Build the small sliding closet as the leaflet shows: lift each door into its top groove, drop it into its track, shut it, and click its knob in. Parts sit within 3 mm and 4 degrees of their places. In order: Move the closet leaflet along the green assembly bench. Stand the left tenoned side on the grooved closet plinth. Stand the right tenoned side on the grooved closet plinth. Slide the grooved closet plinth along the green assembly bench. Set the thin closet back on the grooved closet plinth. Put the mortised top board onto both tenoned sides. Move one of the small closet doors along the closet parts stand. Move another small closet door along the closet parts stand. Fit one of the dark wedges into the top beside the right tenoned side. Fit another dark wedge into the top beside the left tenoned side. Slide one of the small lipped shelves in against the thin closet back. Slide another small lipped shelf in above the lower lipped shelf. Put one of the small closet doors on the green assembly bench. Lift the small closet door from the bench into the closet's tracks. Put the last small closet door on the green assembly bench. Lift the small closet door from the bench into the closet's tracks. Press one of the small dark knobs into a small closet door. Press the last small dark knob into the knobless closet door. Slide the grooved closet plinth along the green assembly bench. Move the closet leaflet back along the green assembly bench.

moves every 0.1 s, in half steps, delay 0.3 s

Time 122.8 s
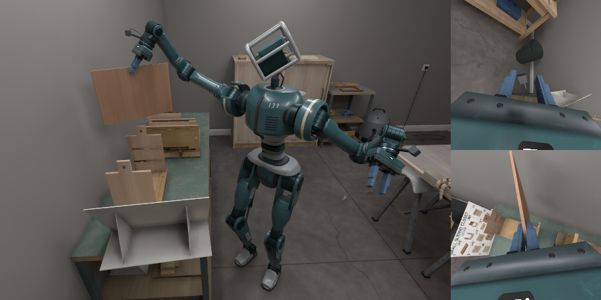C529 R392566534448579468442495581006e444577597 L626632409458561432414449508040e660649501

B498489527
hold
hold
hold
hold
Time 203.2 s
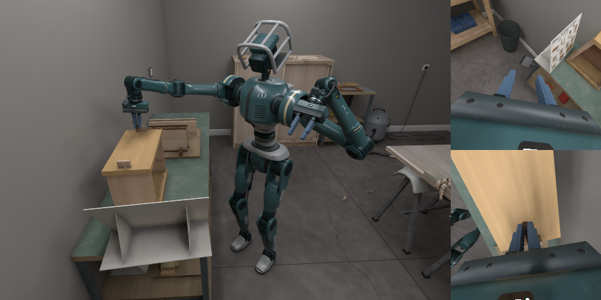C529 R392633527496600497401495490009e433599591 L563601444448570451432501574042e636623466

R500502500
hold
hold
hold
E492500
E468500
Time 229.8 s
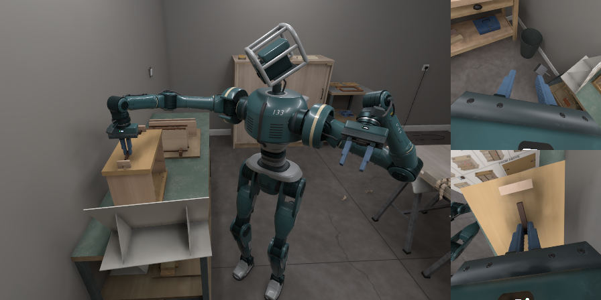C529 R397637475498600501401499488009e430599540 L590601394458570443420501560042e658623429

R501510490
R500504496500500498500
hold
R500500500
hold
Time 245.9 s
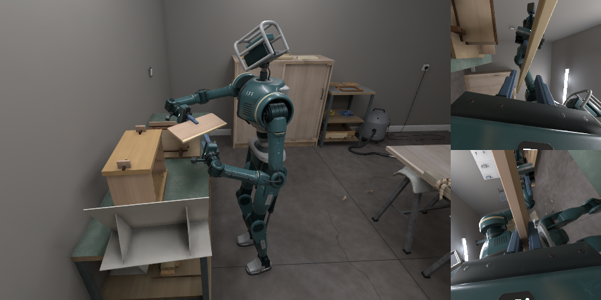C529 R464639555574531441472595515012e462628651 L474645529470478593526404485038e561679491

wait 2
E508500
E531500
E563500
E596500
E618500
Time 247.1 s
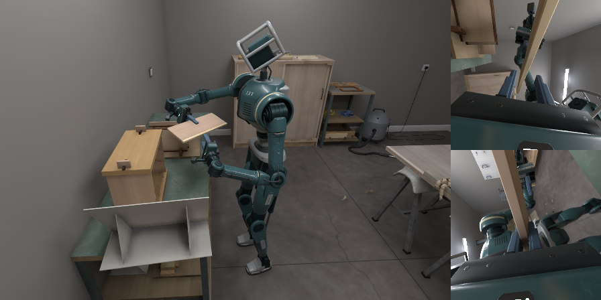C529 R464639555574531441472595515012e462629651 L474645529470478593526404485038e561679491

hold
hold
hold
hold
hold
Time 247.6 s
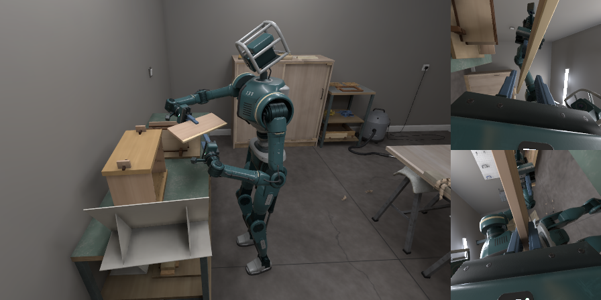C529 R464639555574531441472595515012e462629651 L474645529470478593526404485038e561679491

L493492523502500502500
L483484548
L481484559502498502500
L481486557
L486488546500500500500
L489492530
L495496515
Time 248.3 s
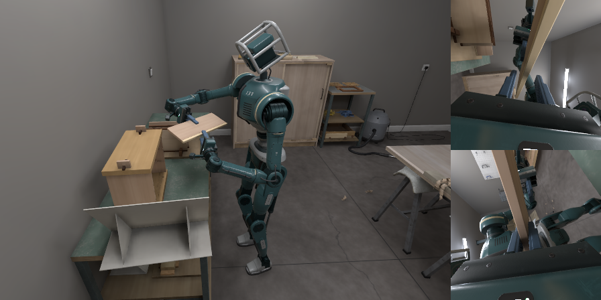C529 R464639555574531441472595515012e462629651 L471643538470476592527405485038e558680495

hold
hold
L500500498500500500462
hold
L500500500
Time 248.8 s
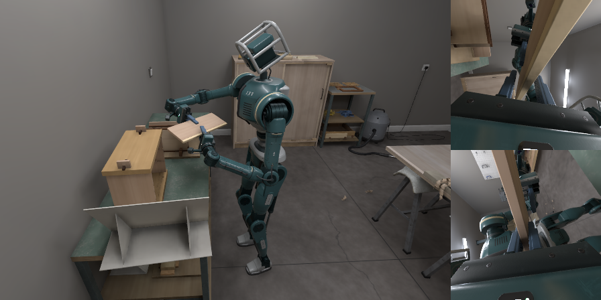C529 R464639555574531441472595515012e462629651 L468641545470476592527405485038e555681498

hold
hold
hold
hold
hold
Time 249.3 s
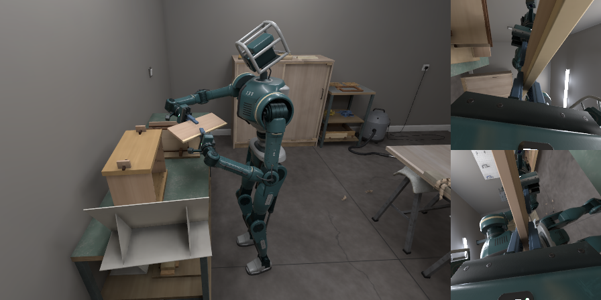C529 R464639555574531441472595515012e462629651 L468641545470477592527405485012e555681498

hold
R500500500500500500526
hold
hold
hold
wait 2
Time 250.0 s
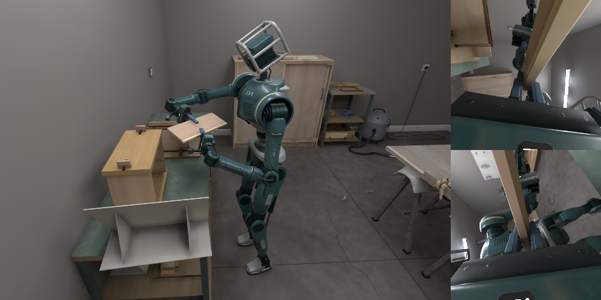C529 R464638555574531441472595515022e462628651 L468641545470477592527405485012e555681497

R500500502
R490496508
R477492520
R464484533
R452478541e496478507
R447476544e495476503
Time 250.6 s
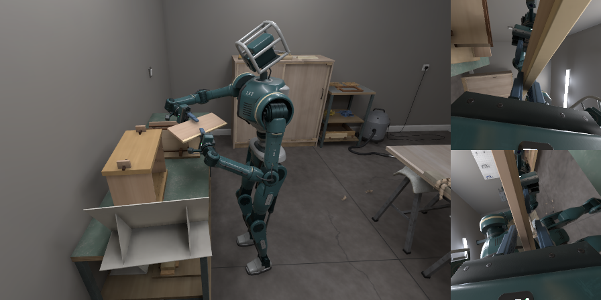C529 R463638555574531441472595515038e462628651 L468641545470477592527405485012e555681497

R452480541e496480501
R470488526
R490494510
R498496502
hold
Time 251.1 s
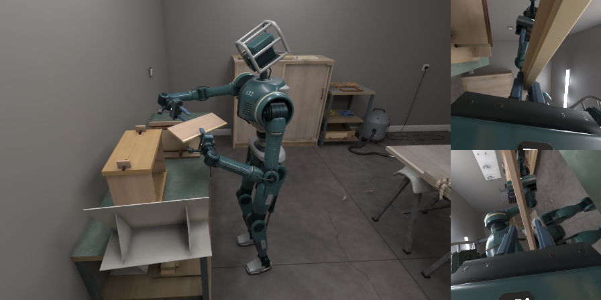C529 R450633566574531441472595515038e461623653 L468641545470477592527405485012e555680497

R500500500
hold
hold
R509502533510506508500 L489532473499486496500
R519506563521514515500 L477564446498472489500
R522504577523516517500 L475570437497468487500
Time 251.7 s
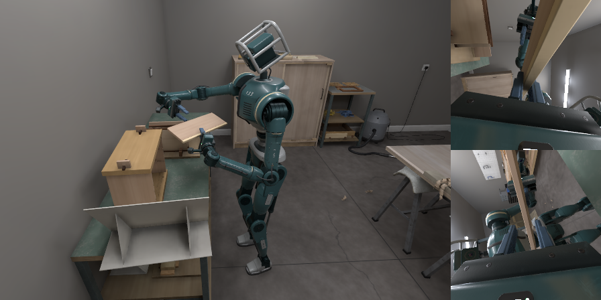C529 R448632567574531441472595515038e461623653 L468641545470477592527405485012e555681497

R520504576523516517500 L472566439497466487500
R519504574525516518500 L470564438499466487500
R519504574525516518500 L472562439499468487500
R520504578525514518500 L471560436501466488500
R520502578525514518500 L469560436501466488500
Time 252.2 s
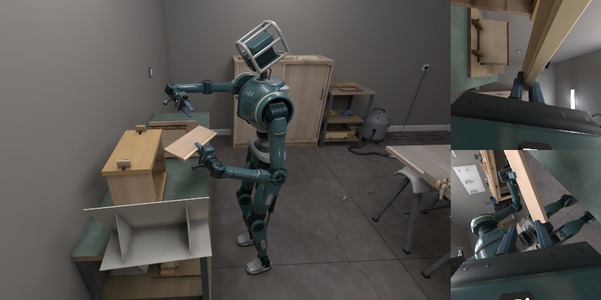C529 R453633585560552440463585537038e469618670 L462658530444484581520402494012e564681498

R520502576525516518500 L467562435501468488500
R520504578525516518500 L466568433501468486500
R520504578525516518500 L467570434501468488500
R520502578525516516500 L470564442500472490500
R519502580525516516500 L480542461502482492500
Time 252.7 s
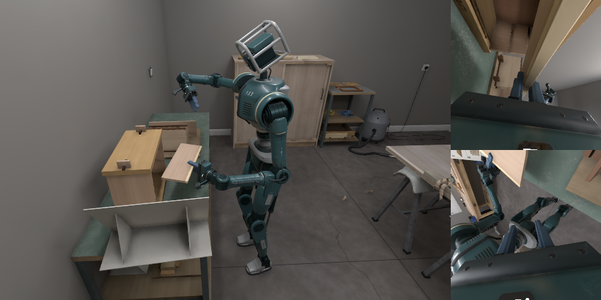C529 R459634606540575447457566561038e484610688 L453676512420493559508400499012e569681502

R520502578525514518500 L491516484501492496500
R519500580525514518500 L497504495
R519500582525516518500
R519502580525516518500
R521500580525516518500e577492515
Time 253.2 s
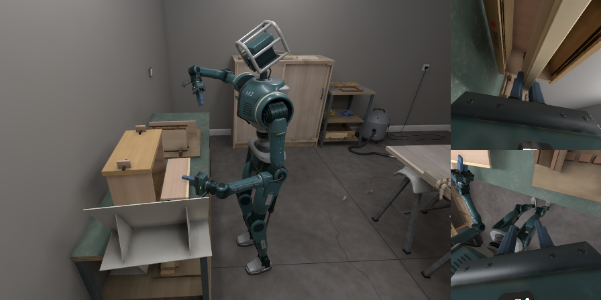C529 R464635628518591462458542581038e504605699 L448688501410500544500400500012e566682505

R521500582525516518500e574498508
R519500580525516516500
R520500578525516516500
R518498569521514515500
R511498545512510509500
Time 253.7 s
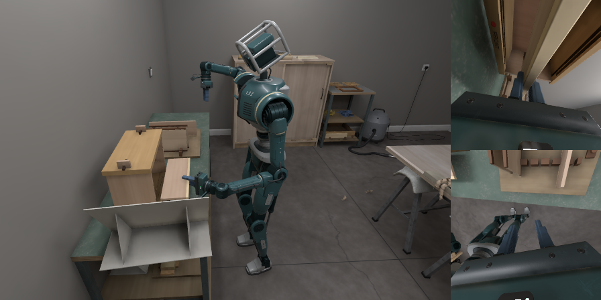C529 R469635650497599484467515593038e526602704 L448688501410500544500400500012e566682505

R504500519507504504500
R501500506
hold
hold
hold
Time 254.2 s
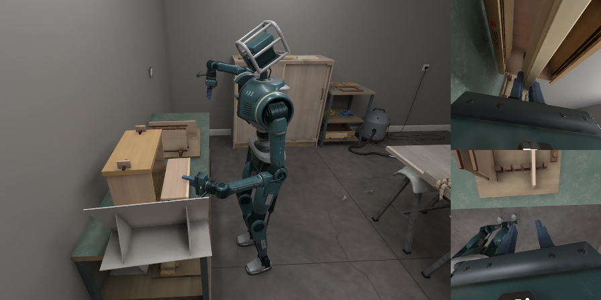C529 R472635663487599498475499597038e540601703 L448688501410500544500400500012e566681505

hold
L486498497
L476498497
L480498498
L492498500
hold
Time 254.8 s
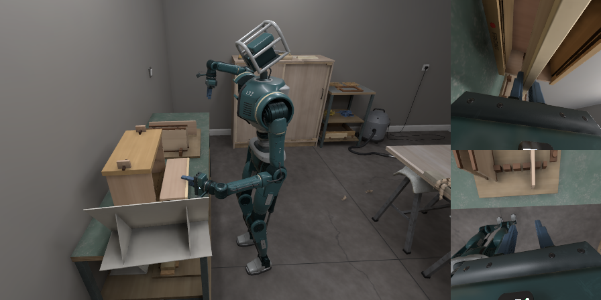C529 R472635663487599498475499597038e540601703 L446688501410500544500400500012e565682505

L500498500
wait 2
L496498499
L492498498
L492498500
L492498500
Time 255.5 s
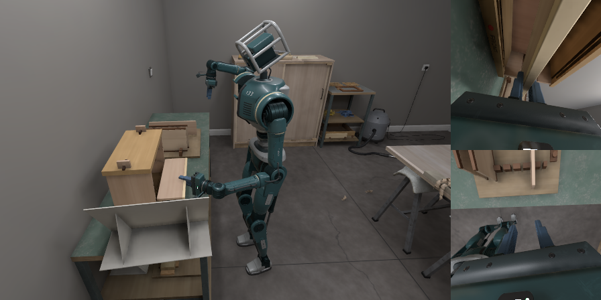C529 R472635663487599498475499597038e540601703 L444688501410500544500400500012e563682504

L490498500
L490498500
L492498498
L492498498
L490498498
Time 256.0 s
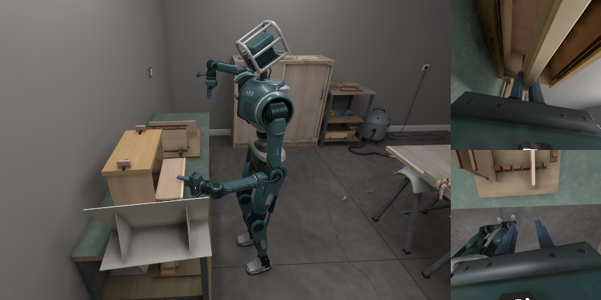C529 R472635663487599498475499597038e540601703 L441688501410500544500400500012e560682504

L492498500
L496498501
hold
hold
hold
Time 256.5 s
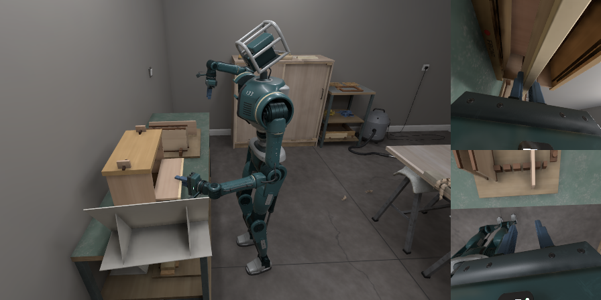C529 R472635663487599498475499597038e540601703 L439688500410500544500400500012e558682503

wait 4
L476498499
L450498495
L438498495
L440498495
L442498493
L442498493
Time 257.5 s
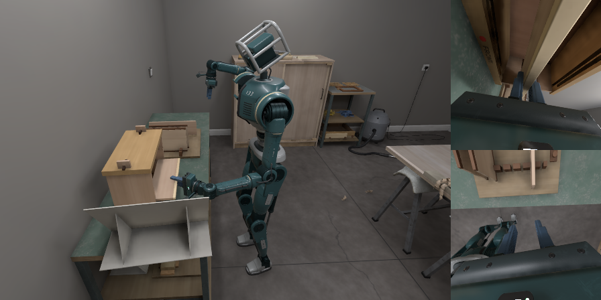C529 R472635663487599498475499597038e540601703 L432688500410500544500400500012e552681502

L442498493
L442498493
L442498495
L444498496
L456498495
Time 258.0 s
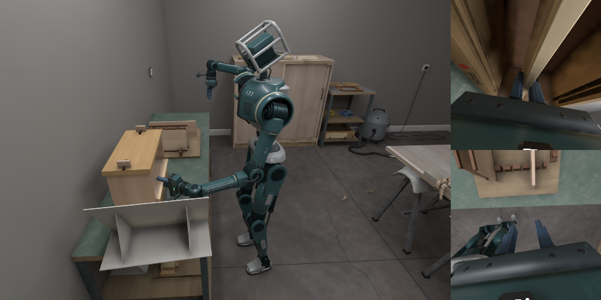C529 R472635663487599498475499597038e540601703 L415688498410500544500400500012e535678500

L470498496
L482498498
L488498499502500502510
L494498499502500502509
hold
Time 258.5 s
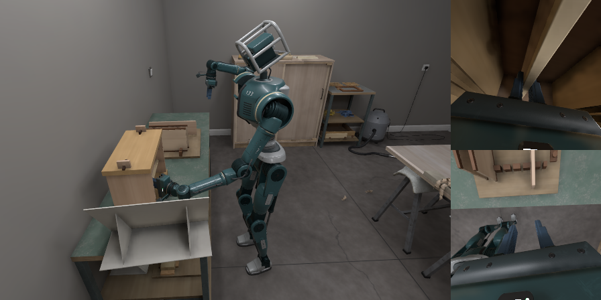C529 R472635663487599498475499597038e540601703 L403688497410500544500400500012e521671499

hold
hold
hold
hold
hold
hold
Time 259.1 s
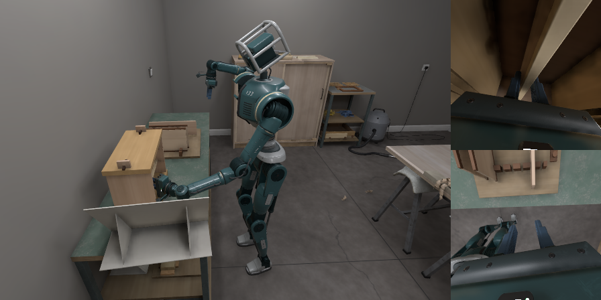C529 R472635663487599498475499597038e540601703 L402688497410499544501400499021e519670499

L500502500
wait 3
R463526502498504510494 L521500488500500500509
R427550505496506518500 L546500477
R417558506498506520500 L571502464
R417556506497506522500 L587498458500500500500
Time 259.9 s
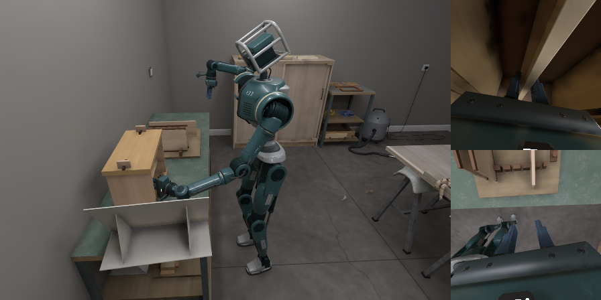C529 R472635663487599498475499597038e540601703 L402688497410499544501400499021e519670499

R417556506497506522500 L594496455
R417556506497508522500 L593490459496498501500
R415556506497508522500 L591476469489496504500
R415558506497506522500 L591460477482494506500
R417556506497506522500 L590452481480494508500
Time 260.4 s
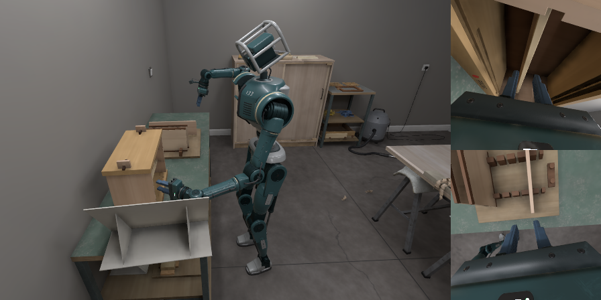C529 R448651665468595496481498598032e530600704 L424688486410500543500400500030e543678495

R419554507498506520500 L590452483480494506500
R421554507498506520500 L590450481478492505500
R429548505498506518500 L588450482478492507500
R454530504499504512500 L590450481478494507500
R479512502499502506500 L590450483480494508500
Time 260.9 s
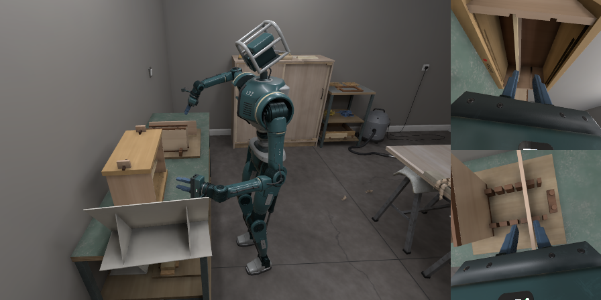C529 R428665666452588495487498599032e519603703 L447677480408503538504401516030e564679494

R494504501499502504500 L590450481478492507500
L590450481478492507500
L590450481478492507500
L590450481480492508500
L590450481480494506500
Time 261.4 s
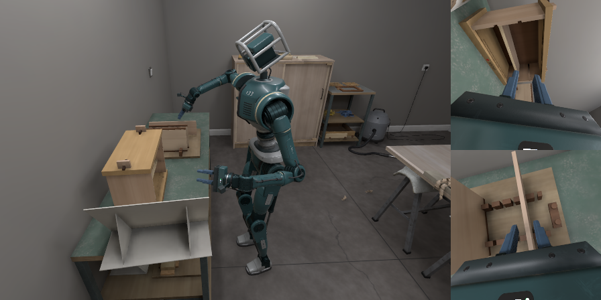C529 R417673666444583496490498600032e512605701 L472664475405505530507407537030e587675497

L590450481478494505500
L591450479478492507500
L591450479478492507500
L591450479478492507500
L593450479480492508500
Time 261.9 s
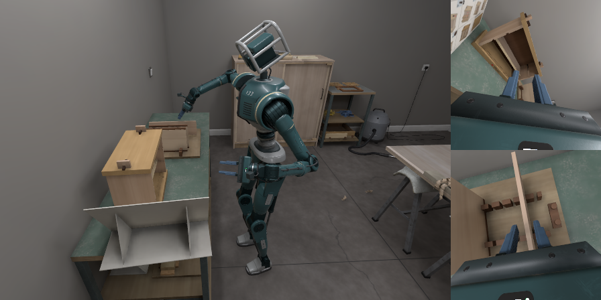C529 R417673666443582496490498600032e512605701 L497650470403506523508417556030e604667506

L593450479480492508500
L591448479478492507500e518482529
L593448479477492509500e516482522
L593450479479492510500e509492516
L586452480480492508500e491510502
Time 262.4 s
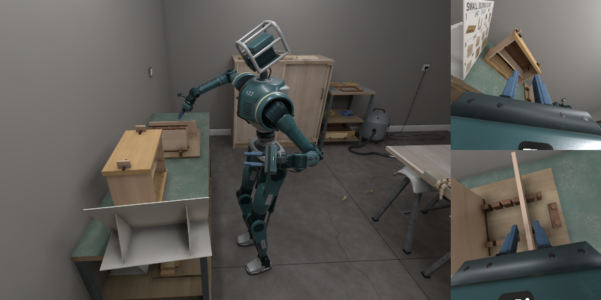C529 R417673666443582496491498600032e512605701 L523636465401504514508431572030e612661517

L580456481482492506500e489512495
L554472485489496506500
L526486491495498505500
hold
hold
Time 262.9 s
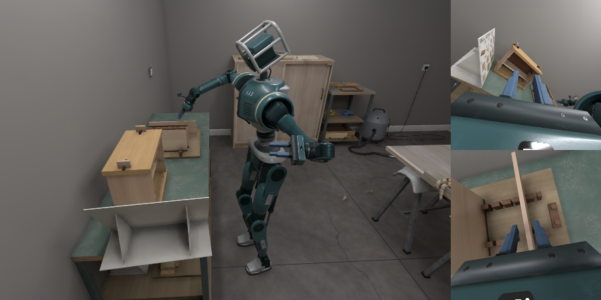C529 R417673666443582496490498600032e512605701 L546622460400501507505447585030e614659520

L502500498
hold
hold
hold
R484524499
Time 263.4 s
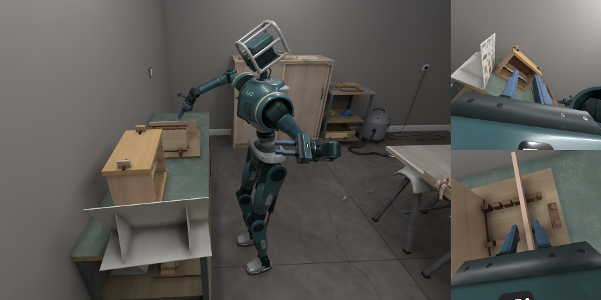C529 R417673666443582496491498600032e512605701 L550620459400500506505449586030e614659520

R466550495
R458562495
R456562496
R466550497
R476534497
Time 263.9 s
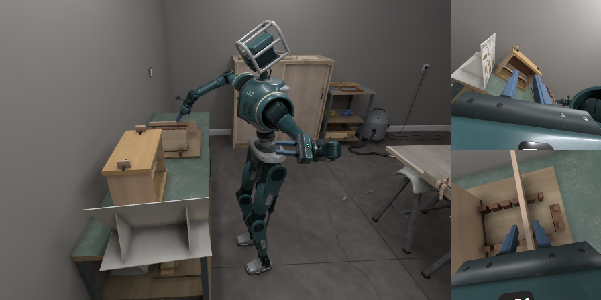C529 R412680666443582496490498600032e507607700 L550620459400499506505449586030e614659520

R488516499
hold
hold
R500500500500500500468
R500500500
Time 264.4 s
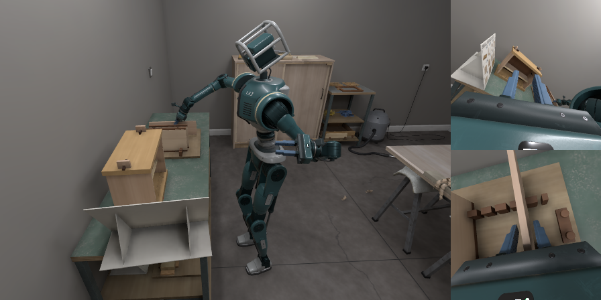C529 R405690665443582496490498600032e498613696 L550620459400499506505449586030e614659520

hold
hold
hold
hold
hold
hold
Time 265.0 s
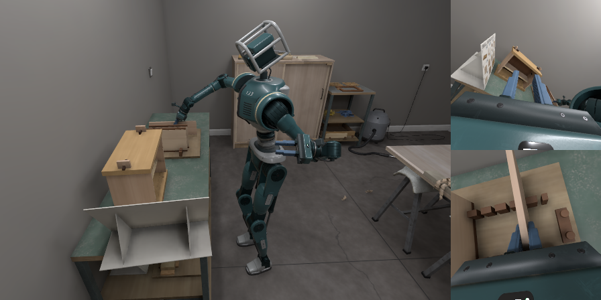C529 R405690665443582496490498600012e498613696 L550620459400499506505449586030e613659520

R500482500
R500460500
R498434500
R500424500500500502500
R502446500
R500474500
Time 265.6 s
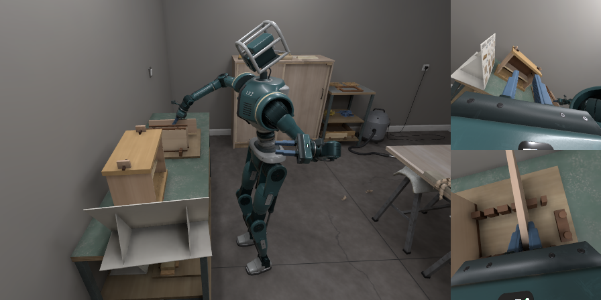C529 R405684665444583496490498600012e499612697 L550620459400499506505449586030e613659520

hold
hold
R500498498
hold
hold
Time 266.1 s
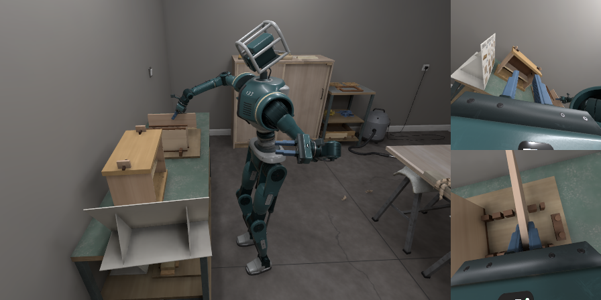C529 R405675665443582496491498600012e502609698 L550620459400499506505449586030e614659520

hold
R519462471491494502500 L483504511509512498508
R535426444483486502500 L465508521519522496500
R541412435479484504500 L462508524523526497500e497504469
R541414433479484504500 L462508524523526497500e486514462
R541414433479484502500 L460506524522526495500e488510463
R544414432479484502500 L460506524524528495500e496500464
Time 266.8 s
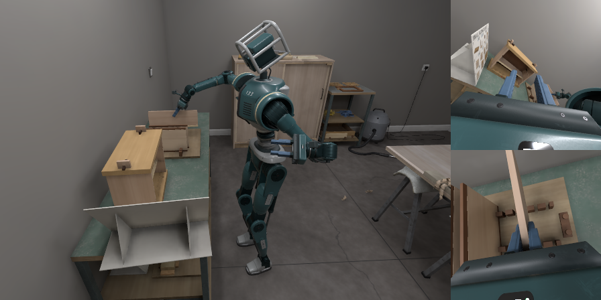C529 R410664657443581485484507599012e506607700 L545621462401500517513441580038e614659517

R544424428482484500500 L461510526524526495500e501496469
R546434422483484494500 L459512528524524495500
R550448413483484486500 L454514531526522495500
R551464407484482480500 L450518532526520495500
R554474401487482477500 L447524537528520496500
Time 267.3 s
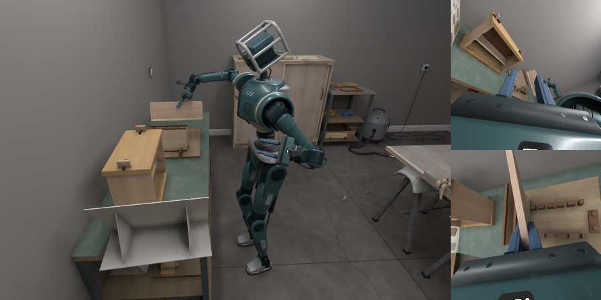C529 R423641636448576461469526591012e513604702 L532624470410497543529423557038e612660506

R557476398487482475500e445500482 L444528543530518494500
R557478398487482475500e442494477 L439532546530516494500e493502505
R557480398488482473500e437494472 L438536548530514494500e484518500
R557480398489482473500 L438540550530514494500
R555480399489482475500 L439542552530516494500
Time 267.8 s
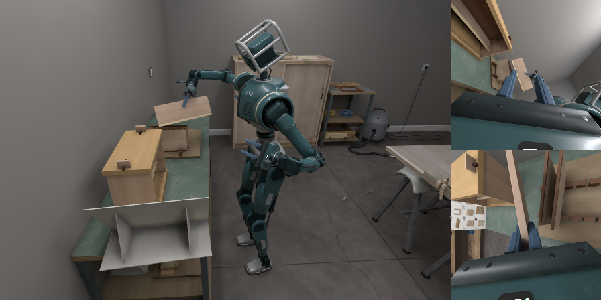C529 R437634612471579446463543583012e503604698 L519630480418488555534411530038e609662504

R552488401487484475500 L443544555530516494500
R548498402485484476500 L447548556529516496500
R540508400484484480500 L448552558529516498500
R532518401483486482500e444514447 L450552559529518500500
R528530400483488482500e446518439 L450554561529518500500
